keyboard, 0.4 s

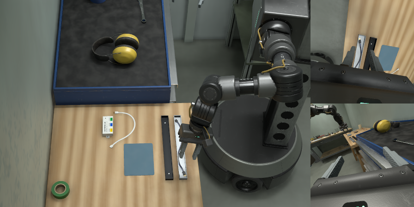R 191 1504 1780, -31 7 -95, -95 4 32, 110. L 169 1542 1000, -20 94 -26, -98 -21 -2, 38. Camera 1634, 3 78 62, 100 -3 0

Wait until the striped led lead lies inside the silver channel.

L> d10 r33 w12 k10 j9 z10
